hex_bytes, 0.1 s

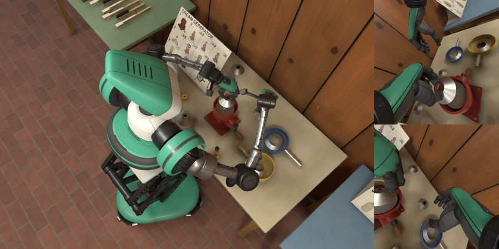R 357 1230 726, -1 100 0, 45 1 89, 44, tips 15 17 125, 21 76 125, 4 76 126, -13 76 122, -27 79 109. L 211 1254 785, 6 100 3, -99 6 10, 27, tips 14 -25 124, 20 -67 125, 4 -66 125, -12 -60 122, -28 -62 110. Base. Camera 1502, 1 89 45, 100 -1 0

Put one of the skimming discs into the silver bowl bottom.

8008008008008008008A58008008008008008008008008008008008008008008007FC80582A800800800E16800800800800800800800800800800800800800800800800800800
